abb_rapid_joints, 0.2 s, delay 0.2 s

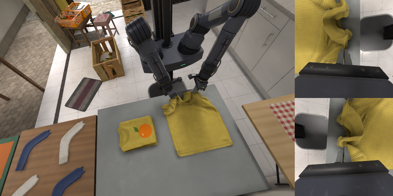R joints -14 51 -7 123 7 3 -99, 373 -73 50, 7 27 -96, 98 18 12, 2. L joints -9 50 -4 123 -30 4 -65, 374 84 50, 7 -26 -96, -98 17 -12, 2. Torso joints 572. Base. Camera 866 -241 911, -53 -1 -85, 20 97 -14
T_ROB_R: MoveAbsJ [-13.9,51.1,-7.2,122.5,6.9,3.3,-99.2], vmax, fine, tool0;
T_ROB_R: g_MoveTo 2.2;
T_ROB_L: MoveAbsJ [-9.3,50.2,-4.4,123.0,-30.1,3.5,-65.1], vmax, fine, tool0;
T_ROB_L: g_MoveTo 2.3;
Set_torso [571.9];
Set_base [0.0,0.0,0.0];

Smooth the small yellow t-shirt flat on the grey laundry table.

T_ROB_R: MoveAbsJ [-26.7,56.1,-19.3,123.3,5.9,4.7,-97.0], vmax, fine, tool0;
T_ROB_R: g_MoveTo 0.3;
T_ROB_L: MoveAbsJ [-21.5,54.5,-15.9,123.8,-30.9,4.8,-63.4], vmax, fine, tool0;
T_ROB_L: g_MoveTo 0.0;
